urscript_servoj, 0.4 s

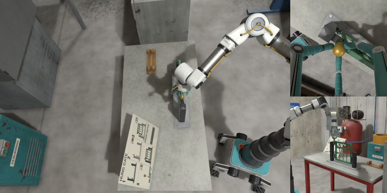R joints 115 15 -123 90 116 -67 126, 614 -35 324, 0 -1 -100, 44 -90 0, 27, tips 0 -19 199, 17 11 199, -17 10 200. Torso joints 472. Base. Camera 480 508 1554, 26 -35 -90, -92 -37 -13
servoj([2.0091, 0.2699, -2.1409, 1.5747, 2.0226, -1.1715, 2.1985])
rq_move(216)
set_thumb([0.000, -0.019, 0.199])
set_index([0.017, 0.011, 0.199])
set_middle([-0.017, 0.010, 0.200])
set_torso([0.472])
set_base([0.000, 0.000, 0.0000])

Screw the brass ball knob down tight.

servoj([2.0680, 0.2216, -2.2319, 1.5603, 2.1201, -1.1066, 2.7805])
rq_move(237)
set_thumb([0.000, -0.006, 0.195])
set_index([0.002, 0.001, 0.193])
set_middle([0.001, -0.001, 0.192])
set_base([0.000, 0.000, 0.0001])
